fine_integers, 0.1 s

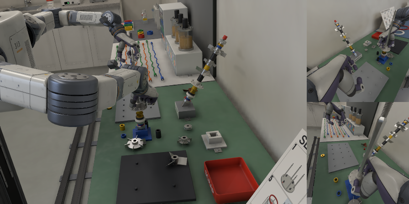R 470 20 126, -31 30 -90, 66 75 2, 14, tips 18 26 107, 18 67 108, 6 43 74, -10 40 65, -22 40 58. L 444 288 202, -19 -41 -89, -91 42 0, 13, tips 18 -27 107, 17 -67 108, 6 -44 74, -10 -40 66, -22 -39 59. Camera 491 -976 612, 3 90 -43, 99 -8 -9
46987,2026,12642,-9550,-25465,-2452,1412,1766,2621,10651,1762,6730,10798,639,4336,7356,-1023,3986,6478,-2170,4019,5758,44364,28837,20156,14665,-22988,3546,1335,1750,-2692,10670,1729,-6700,10761,623,-4355,7372,-976,-3987,6598,-2164,-3946,5915

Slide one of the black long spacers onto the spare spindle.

47231,1882,12842,-9550,-25465,-2452,1406,1764,2552,10720,1764,6737,10794,640,4348,7331,-1031,4052,6558,-2184,4000,5888,44550,28478,19956,14561,-23044,3522,1373,1761,-2668,10703,1770,-6696,10841,622,-4363,7391,-980,-4029,6580,-2147,-3955,5914
